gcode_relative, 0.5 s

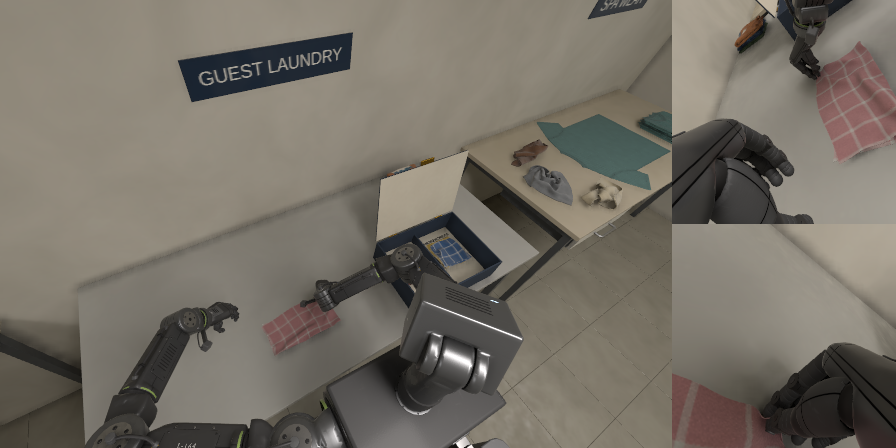R 516 -44 15, -1 0 -100, 93 -37 -1, 0, tips 12 36 105, 19 43 106, 3 43 106, -11 39 102, -23 40 92. L 496 289 152, 0 -1 -100, -43 90 -1, 34, tips 13 -16 105, 18 -63 105, 3 -63 105, -10 -63 102, -23 -64 91. Base. Camera 29 197 1116, 55 -32 -77, -46 -89 5

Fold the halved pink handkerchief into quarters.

T1 G91 G1 X-3.6 Y2.1 Z8.4 A-0.1 B0.1 C1.0 S0.0
T2 G91 G1 X0.0 Y0.0 Z0.0 A0.0 B0.0 C0.0 S34.2
